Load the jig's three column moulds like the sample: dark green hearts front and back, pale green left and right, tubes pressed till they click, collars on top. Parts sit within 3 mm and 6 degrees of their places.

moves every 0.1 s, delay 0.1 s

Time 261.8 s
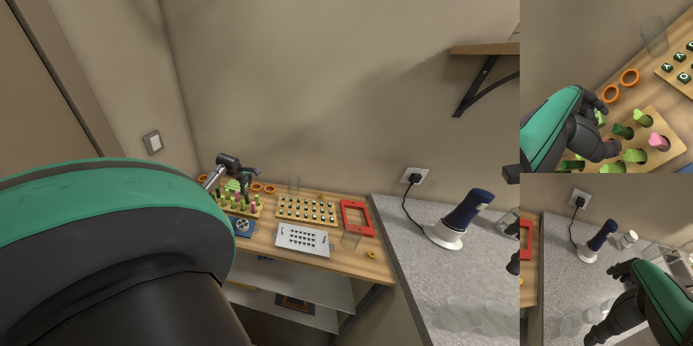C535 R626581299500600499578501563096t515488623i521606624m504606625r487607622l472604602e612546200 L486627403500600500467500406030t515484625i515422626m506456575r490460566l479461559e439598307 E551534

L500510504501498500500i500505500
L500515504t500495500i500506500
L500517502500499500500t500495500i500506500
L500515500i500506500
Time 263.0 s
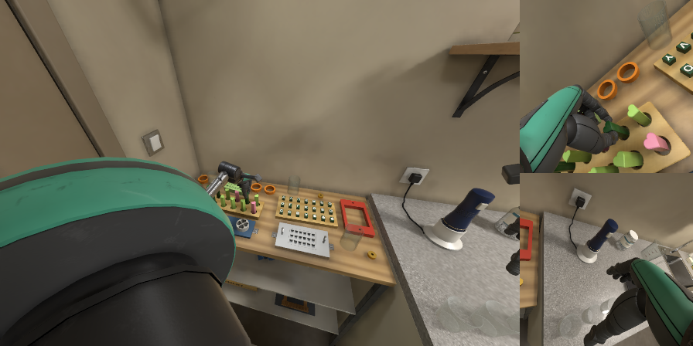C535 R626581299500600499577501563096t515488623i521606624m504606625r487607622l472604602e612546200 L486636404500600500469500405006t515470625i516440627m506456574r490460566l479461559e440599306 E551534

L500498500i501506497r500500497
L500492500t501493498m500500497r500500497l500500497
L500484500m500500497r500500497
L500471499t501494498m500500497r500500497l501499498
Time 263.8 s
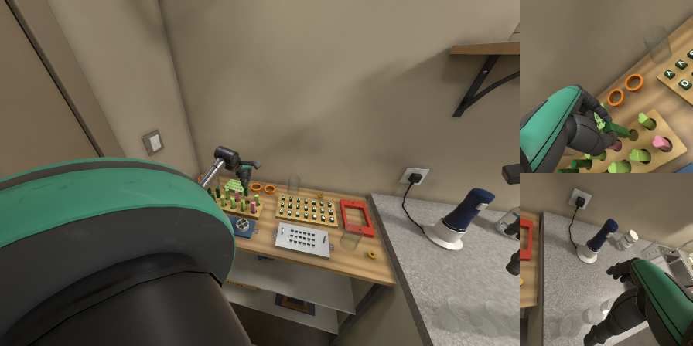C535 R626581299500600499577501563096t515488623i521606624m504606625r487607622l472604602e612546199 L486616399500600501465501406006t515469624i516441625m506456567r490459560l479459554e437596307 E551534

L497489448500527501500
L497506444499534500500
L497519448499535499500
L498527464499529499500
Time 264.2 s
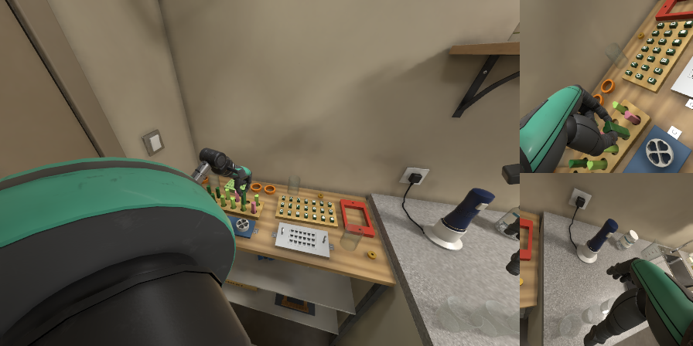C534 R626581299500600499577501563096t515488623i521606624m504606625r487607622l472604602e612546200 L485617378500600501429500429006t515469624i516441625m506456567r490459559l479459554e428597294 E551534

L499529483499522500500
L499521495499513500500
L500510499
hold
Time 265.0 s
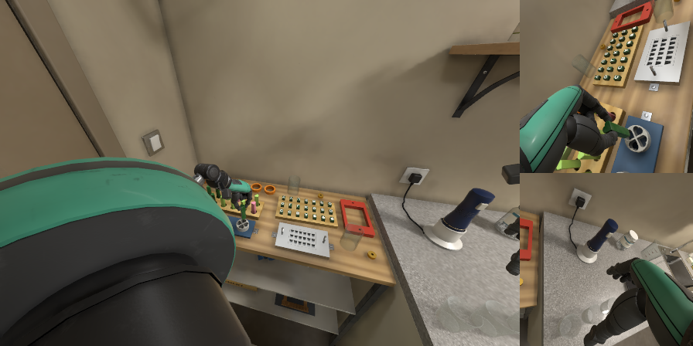C535 R626581299500600499578501563096t515488623i521606624m504606625r487607622l472604602e612546200 L485626374500600500417500444006t515469624i516441625m506456567r490459559l479459554e426597290 E551534

L500511499501495500500
L500510499
L500510500
L500511500
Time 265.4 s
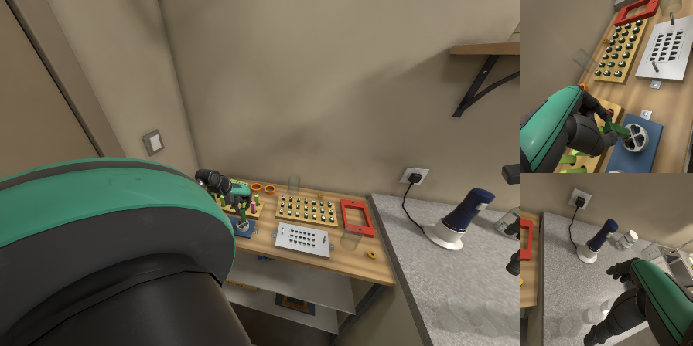C535 R626581299500600499578501563096t515488623i521606624m504606625r487607622l472604602e612546200 L485630373500600501419501441006t515469624i516441625m506456567r490459559l479459554e427598287 E551534

L500511500
L500509500
L500505500
L500502500t502494499r499499499
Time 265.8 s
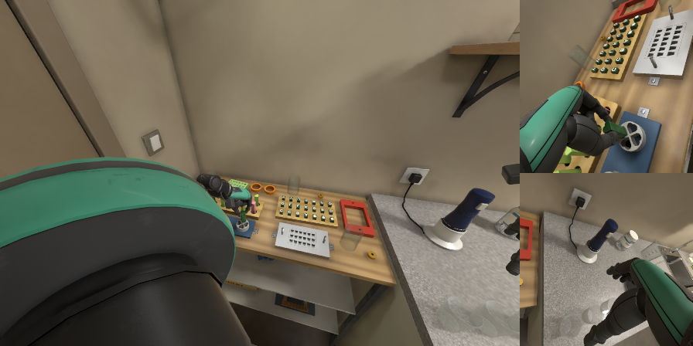C535 R626581299500600499577501563096t515488623i521606624m504606625r487607622l472604602e612546199 L485634373500600501419501441006t515469624i516441625m506456567r490459559l479459554e427599286 E551534

hold
hold
L500499500i500505499
L500498500t500498499i500502499
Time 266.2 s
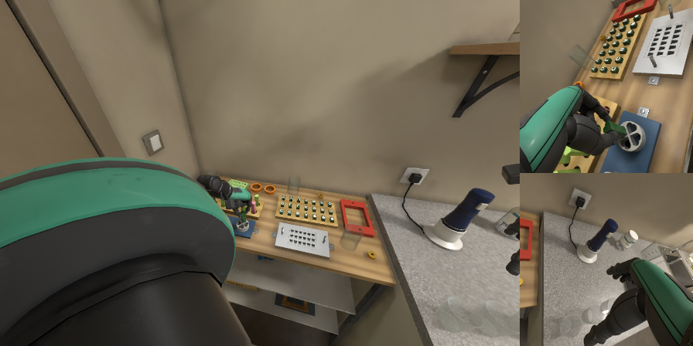C535 R626581299500600499577501563096t515488623i521606624m504606625r487607622l472604602e612546200 L485634373500600501419501441006t516469625i516441626m506456567r490458559l478459554e427599286 E551534

Lt500501500i501500500
Li501499500
L500499500t500502500i500498500
L500497500t500502500i499497500
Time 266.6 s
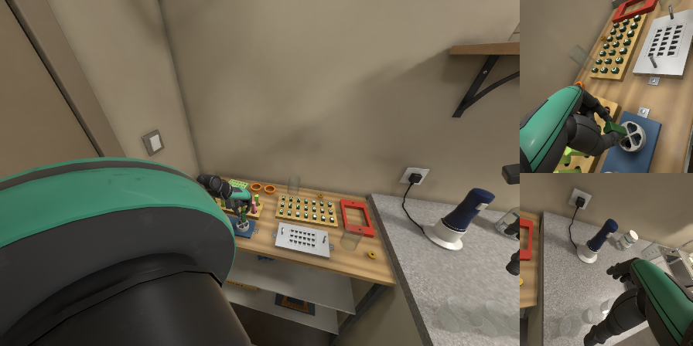C535 R626581299500600499577501563096t515488623i521606624m504606625r487607622l472604602e612546200 L485634374500600501419501441009t516471625i516439626m506456567r490458559l478459554e427599286 E551534

L500490500t500504500i499495500r500500501
L499484500500499500500t499509500i499489500m500501503r500501503l500500502
L491483505500496500500i499489500m500502504r500502503l500500503
L480486511500490500500r500502503
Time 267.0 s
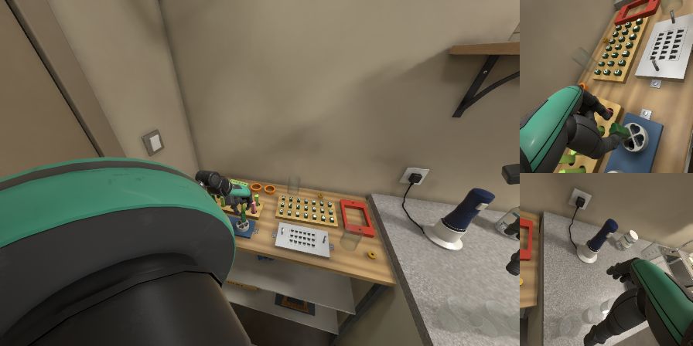C535 R626581299500600499577501563096t515488623i521606624m504606625r487607622l472604602e612546200 L483629374500600501421501439021t515479625i515429626m506457569r490460561l478459556e426598287 E551534

L466491520500480500500m500500502r500501503
L455496527499470500500m500499504l500500502
L448499531500465500500r500500502
L446499532500463500500m500499502
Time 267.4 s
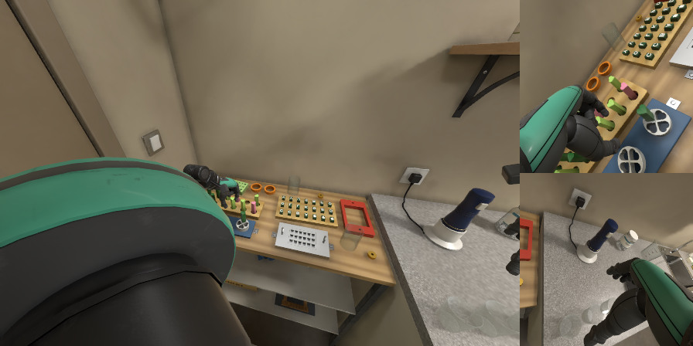C535 R626581299500600499577501563096t515488623i521606624m504606625r487607622l472604602e612546200 L466626384500600500449500414025t515481624i515426626m506457574r490461564l478459558e427599287 E551534

L446500532500463501500r500499501l501501501
L446500533500463501500r500499501
L446500533501462501500
L446500532501462501500l500501501
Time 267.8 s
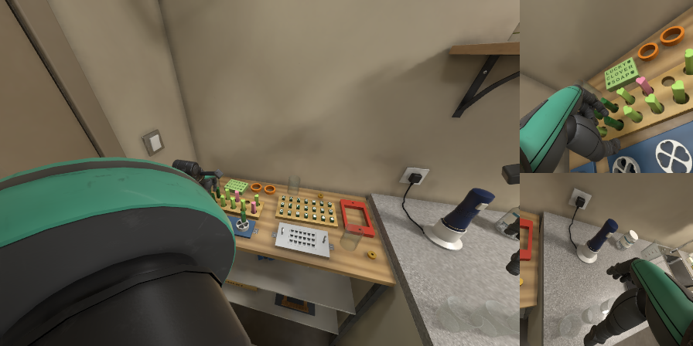C535 R626581299500600499578501563096t515488623i521606624m504606625r487607622l472604602e612546200 L444626397500600500500500400025t515481624i515425626m506457574r490460566l479460559e431600292 E551534

L447501531500463501500
L450503530500465501500
L462510523501472501500
L477515514501480501500
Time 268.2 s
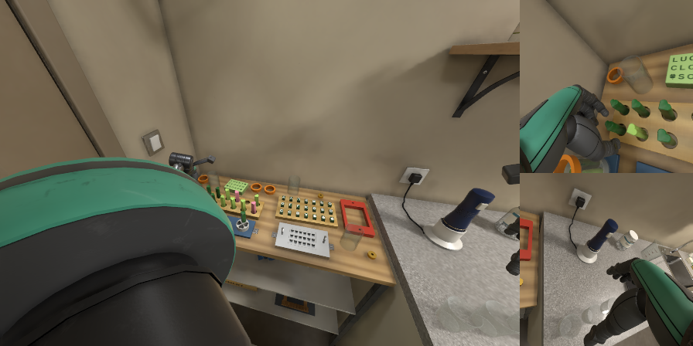C535 R626581299500600499578501563096t515488623i521606624m504606625r487607622l472604602e612546199 L424628409501600500546499411025t515481624i515425626m506457574r490460566l478461560e435598303 E551534

L490511506500489501500
hold
L500500500501499501500
hold
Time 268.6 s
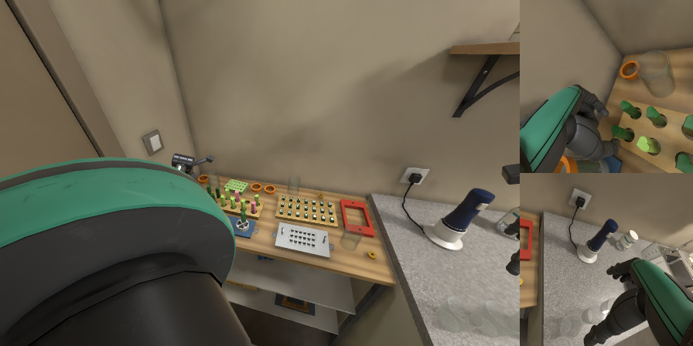C535 R626581299500600499578501563096t515488623i521606624m504606625r487607622l472604602e612546200 L421631410500600500554500416025t515481624i515425626m506457574r490460566l478461560e437598305 E551534

hold
L500507499499503500500t500497500i500504500
L500513497499505500500t500494500i500506500
L500513497i500506500
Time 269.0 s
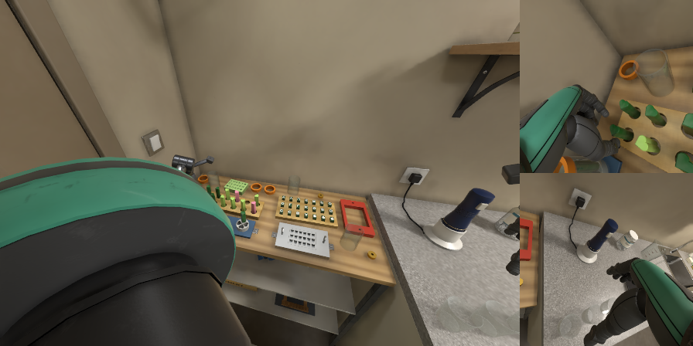C535 R626581299500600499578501563096t515488623i521606624m504606625r487607622l472604602e612546199 L422634410500600500552500414021t515478625i515429626m506457574r490460566l478461560e436598304 E551534

L500507499t500495500i500506500
L501503500t500496500i500506500
Lt500496500i500506500
L500500500t500495500i500507500
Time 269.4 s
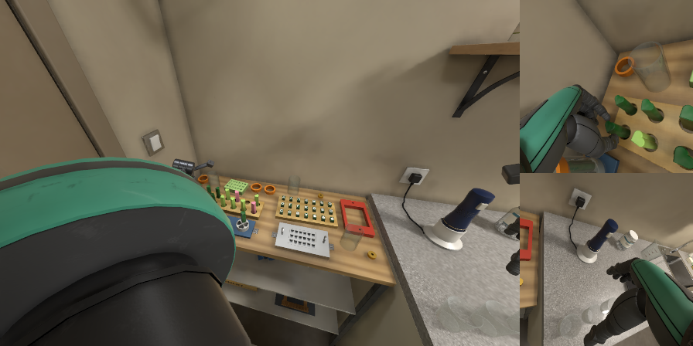C535 R626581299500600499577501563096t515488623i521606624m504606625r487607622l472604602e612546200 L422636410500600500551500414011t515473625i515436626m506457574r490460566l478461560e437599304 E551534

Lt500495500i501507500
Lt500495500i501507500
Lt500498499i501504499
L500499500t501494498i501507497m500500498r500500498l501500498
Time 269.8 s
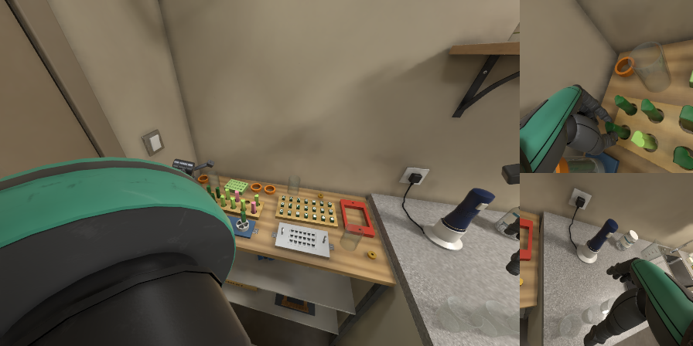C535 R626581299500600499577501563096t515488623i521606624m504606625r487607622l472604602e612546200 L422636410500600500551500414007t515470625i516441627m506457574r490460566l478461560e437598304 E551534

L500497500m500500497r500500497
L500490500t501491498i501507498m500500497r500500497l501500497
L501483499t500492498m500500497r500500497
L504474493m500500497r500500497l500500498e493497498
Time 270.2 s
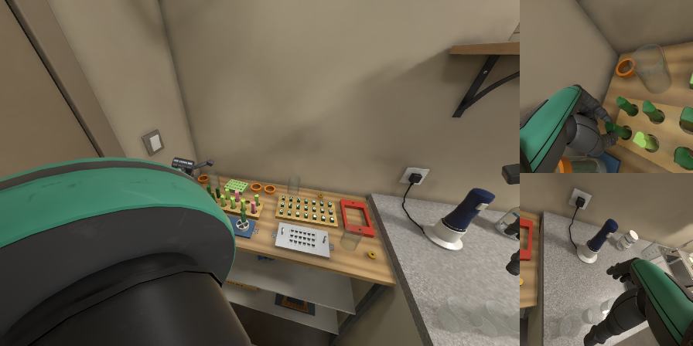C535 R626581299500600499577501563096t515488623i521606624m504606625r487607622l472604602e612546199 L422632409500600500551500414006t515469624i516441626m506456570r490460562l479461557e436598304 E551534

L509470485
L517476472i501508498m500500497r500499498l500499498
L524487460499499500500
L527496455500498500500
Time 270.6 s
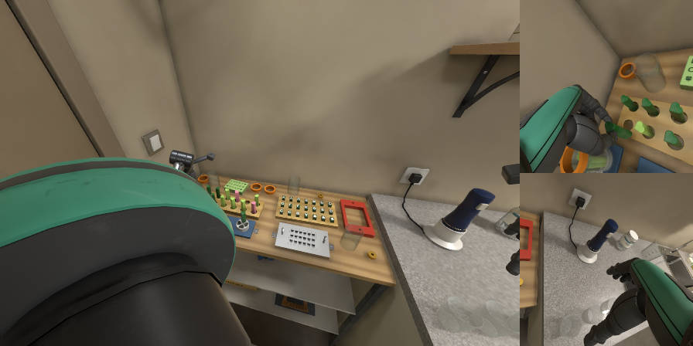C535 R626581299500600499577501563096t515488623i521606624m504606625r487607622l472604602e612546199 L428623399499600500551500414006t515469624i516441626m507456567r490459560l479460554e435601296 E551534

L526501458500498499500
L520508468499498499500
L513512480
L506510490
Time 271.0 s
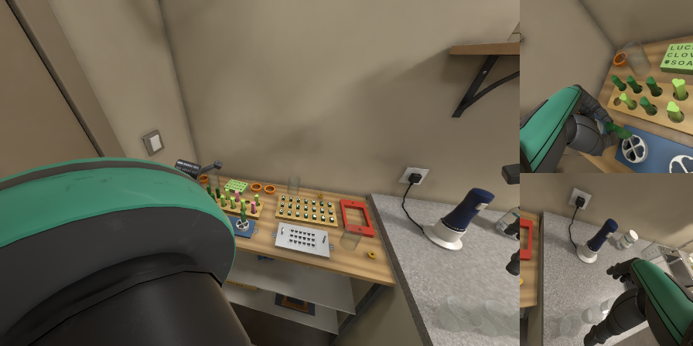C534 R626581299500600499578501563096t515488623i521606624m504606625r487607622l472604602e612546200 L436625386500600500554500416006t515469624i516441626m507456567r490459560l479460554e438605285 E551534

hold
hold
hold
L501502500501500500500
L501505500503501501500
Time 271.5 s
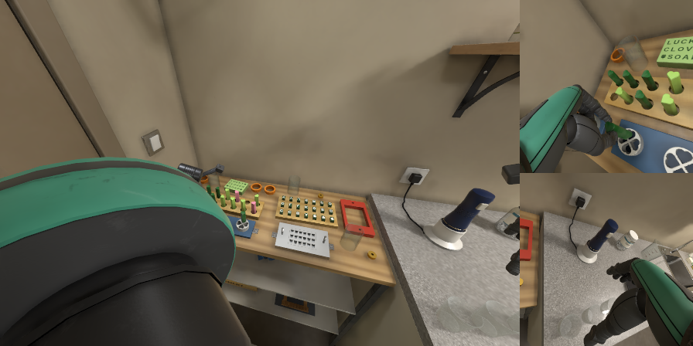C535 R626581299500600499577501563096t515488623i521606624m504606625r487607622l472604602e612546200 L437626385500600500554500416006t515469624i516441626m507456567r490459560l479460554e438606283 E551534

L501508499
L500510499
L500511500
L500511500e498500497
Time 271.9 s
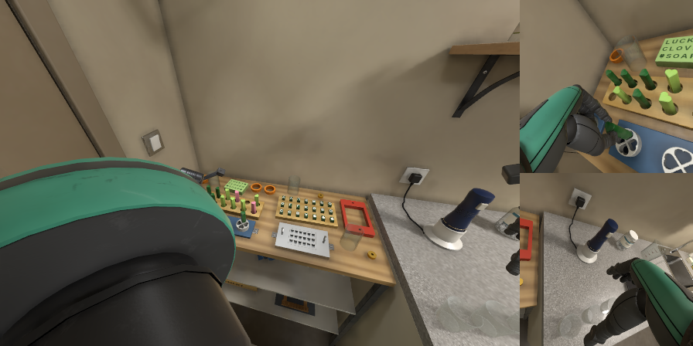C535 R626581299500600499578501563096t515488623i521606624m504606625r487607622l472604602e612546200 L437630385499600502553502415006t515469624i516441626m507456567r490459560l479460554e439607281 E551534

L500510500
L500509500
L500505500
hold
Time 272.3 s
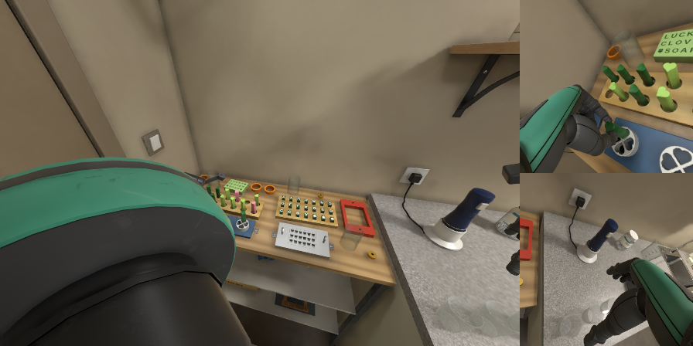C535 R626581299500600499578501563096t515488623i521606624m504606625r487607622l472604602e612546200 L437634385499600502553502415006t515469624i516441626m507456567r490459560l479460554e439606280 E551534

hold
Lt501495499i501506498r500499499
L500498500t500498500i500502500
Lt500501500i500499500r500501500
Lt500501500i500499500r500501501
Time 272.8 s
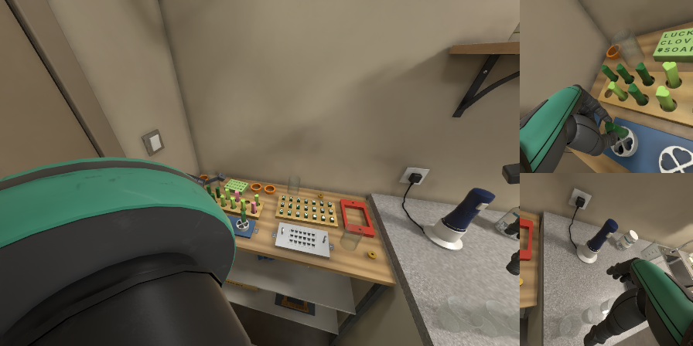C535 R626581299500600499578501563096t515488623i521606624m504606625r487607622l472604602e612546200 L437634385499600502553503415007t515470625i516440627m507456567r490459559l479460554e439606280 E551534

L500499500t500502500i500498500
L500497500t500502500i500497500
L500490500t500505499i499493499m500500501r500500501l500500501
L500484501500499500500t500510500i499488499m500501503r500500502l500501502
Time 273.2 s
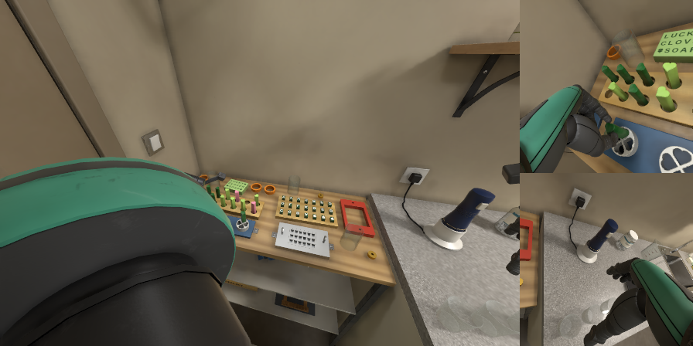C535 R626581299500600499577501563096t515488623i521606624m504606625r487607622l472604602e612546200 L437633385499600502553502415011t515473625i516438626m507456567r490460560l479460554e439606281 E551534

L500483510500495500500t500509500i499489499m500500505r500500504l501501503
L500486521500488500500t500505500i500493500m500500505r500500504l501501503
L501492536499475499500t500501500m500499503r500500502l500500502
L502497547499464499500t500499500m500500503r500500502l500500502
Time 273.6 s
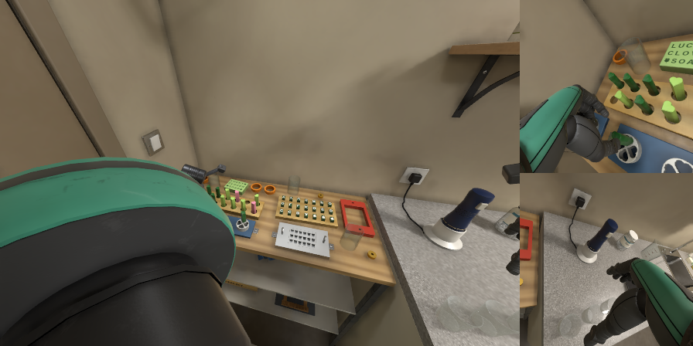C534 R626581299500600499577501563096t515488623i521606624m504606625r487607622l472604602e612546200 L437627391499600502563502422025t515481624i515426625m507457572r490460564l479461558e443606293 E551534

L502500552499460500500e533479572
L501502551499460500500e533469570
L500507541500463500500e531465560
L500513530501468500500
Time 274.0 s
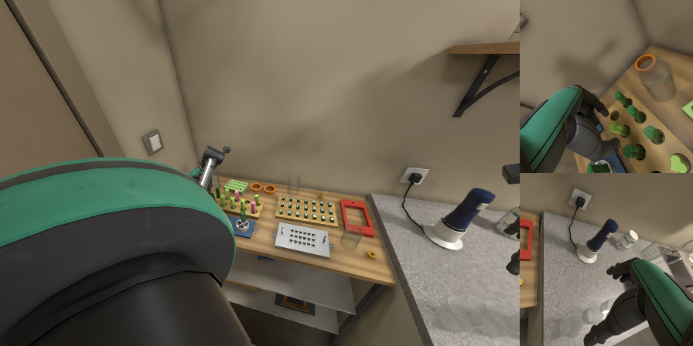C535 R626581299500600499578501563096t515488623i521606624m504606625r487607622l472604602e612546199 L438627411500600500595500468024t515480624i515426626m507457574r490460565l479461559e456594321 E551534

L499512516501480500500
L500505506500492500500
L500501500
hold
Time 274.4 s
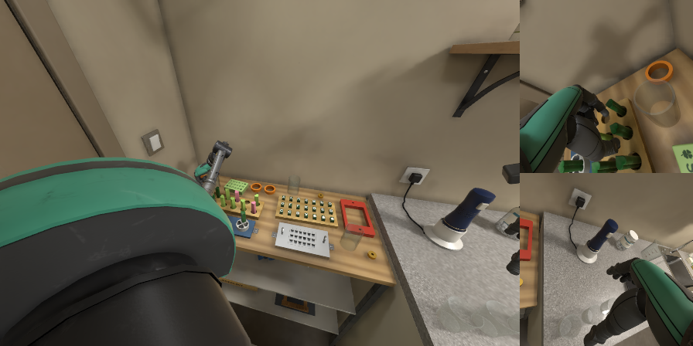C535 R626581299500600499578501563096t515488623i521606624m504606625r487607622l472604602e612546199 L438631417500600499600500492024t515480624i515426626m507457574r490460566l479461559e461588329 E551534

hold
hold
L500507500t500495500i500505500
L500513499i500506500
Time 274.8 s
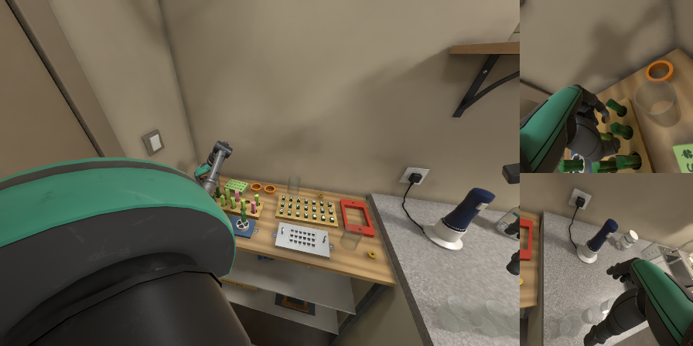C535 R626581299500600499578501563096t515488623i521606624m504606625r487607622l472604602e612546200 L438631417500600500600500491024t515480624i515426626m507457574r490460566l479461559e461588328 E551534

L500512498t500495500i500506500
L499507499t500496500i500506500
L499503500501500500500t500496500i500506500
Lt500496500i500506500
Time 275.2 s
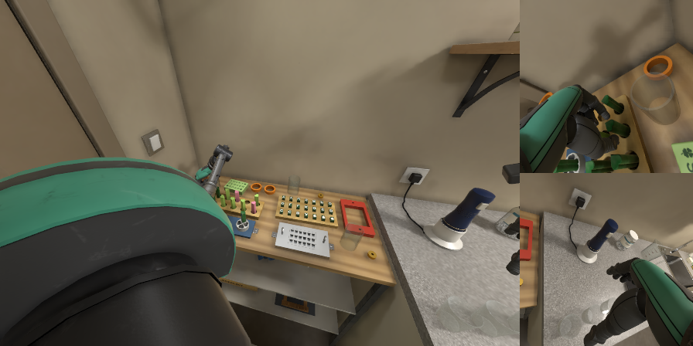C535 R626581299500600499577501563096t515488623i521606624m504606625r487607622l472604602e612546200 L438636416500600500600500491014t515474624i515434626m507457574r490460566l479461559e461589328 E551534

Lt500496500i500506500
Lt500496500i501506500
Lt500496500i501507500
Lt500498499i501504499
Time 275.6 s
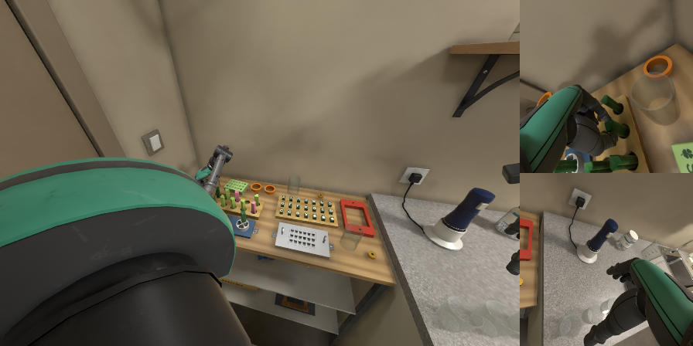C535 R626581299500600499577501563096t515488623i521606624m504606625r487607622l472604602e612546200 L438636417500600500600500491007t515470625i516440626m507457574r490460566l479461559e461589328 E551534

L500499500t501494498i501507497m500500498r500500498l500499498
L500497500m500500497r500500497
L500490500t501491498i501507498m500500497l501500497
L500482499t501492499m500500497r500500497l500500498
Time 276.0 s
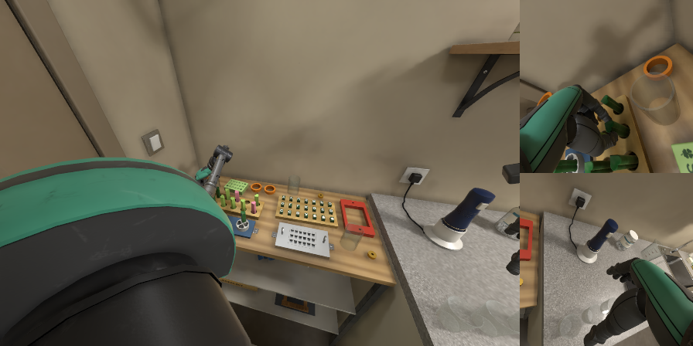C535 R626581299500600499577501563096t515488623i521606624m504606625r487607622l472604602e612546199 L438635416500600500600500491006t515470624i516441625m507457572r490460563l479460558e461589328 E551534

L500471499500501500500
L501463498500504500500m500500497r499499498l500499498
L503465494500514500500
L505473489499525500500m500500497r500499498l500499498
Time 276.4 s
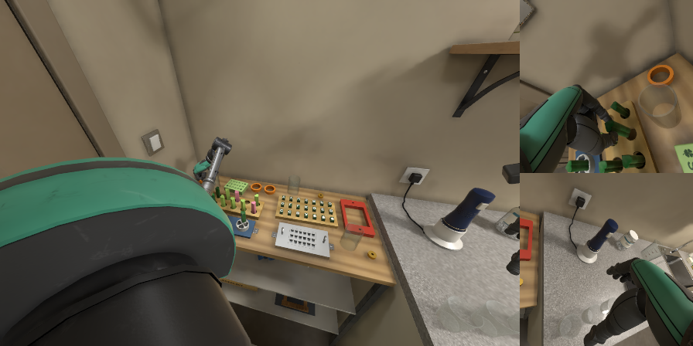C535 R626581299500600499578501563096t515488623i521606624m504606625r487607622l472604602e612546199 L438622416500600501599500487006t515470625i516441626m507456569r490459561l478460555e458590326 E551534

L508480482499534500500
L511485476500538500500
L513492471500540500500
L514496469500540500500e475518457
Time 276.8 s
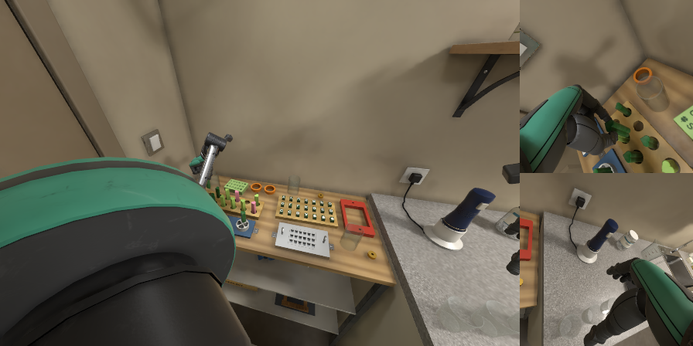C535 R626581299500600499577501563096t515488623i521606624m504606625r487607622l472604602e612546199 L442615408500600501581500442006t515470625i516441626m507456567r490459559l478459554e450600312 E551534

L515498469500540500500
L515499469499540500500
L514500469499540500500
L514500469500540500500
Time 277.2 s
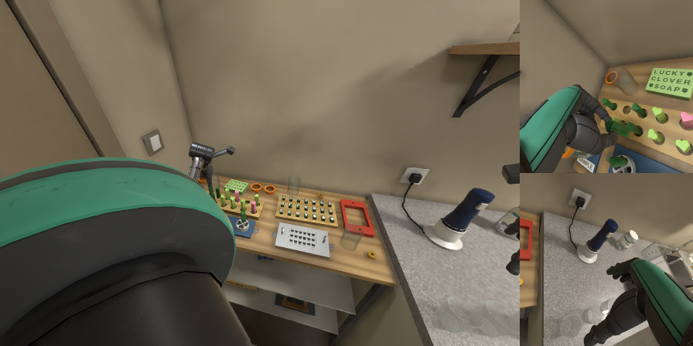C535 R626581299500600499577501563096t515488623i521606624m504606625r487607622l472604602e612546200 L448614395499600500536500407006t515470625i516441626m507456567r490459559l478459554e441604295 E551534

L514500469500541499500
L515501470499541499500
L515503470499540499500
L514507471499540499500
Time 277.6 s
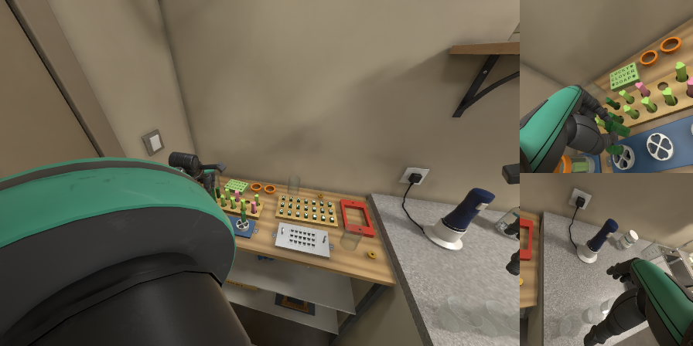C535 R626581299500600499577501563096t515488623i521606624m504606625r487607622l472604602e612546200 L454615383499600500478500402006t515470625i516441626m507456567r490459559l478459554e433603284 E551534

L512515475499540499500
L509522481499539499500
L505525489499535499500
L502524495499530499500
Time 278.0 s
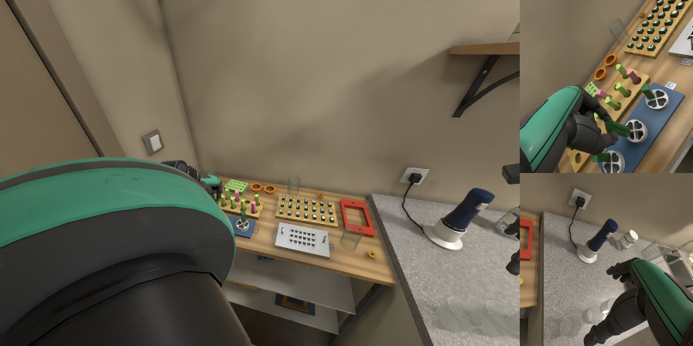C535 R626581299500600499577501563096t515488623i521606624m504606625r487607622l472604602e612546200 L458621373499600500429500429006t515470625i516441626m507456567r490459559l478459554e428600280 E551534

L501515499500518499500
hold
hold
hold
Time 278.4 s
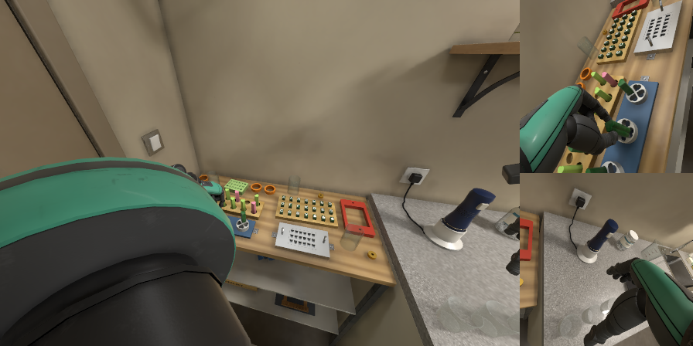C535 R626581299500600499577501563096t515488623i521606624m504606625r487607622l472604602e612546199 L459626372500600500416500446006t515470625i516441626m507456567r490459559l478459554e427599281 E551534

L501503500498495500500
L501506502497492501500
L501509502498493501500
L501510500
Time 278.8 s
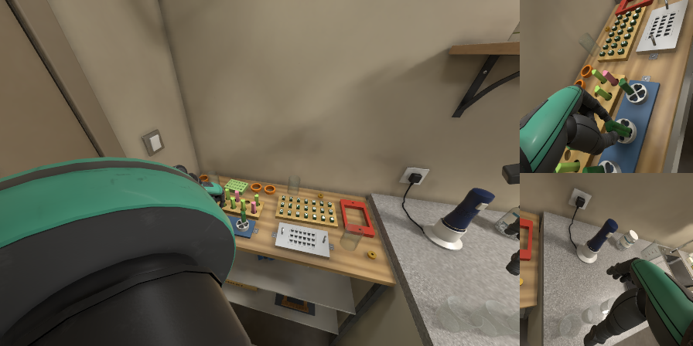C535 R626581299500600499578501563096t515488623i521606624m504606625r487607622l472604602e612546200 L459628373500600498420498440006t515470625i516441626m507456567r490459559l478459554e427600281 E551534

L500511499
L500511500
L500510500
L500508500
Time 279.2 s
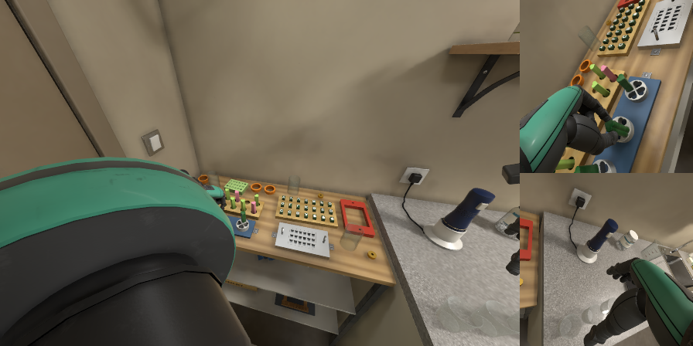C535 R626581299500600499578501563096t515488623i521606624m504606625r487607622l472604602e612546200 L459633373500600498421498439006t515470625i516441626m507456567r490459559l478459554e428601280 E551534

L500505500
hold
hold
L500499500t501494499i500505499
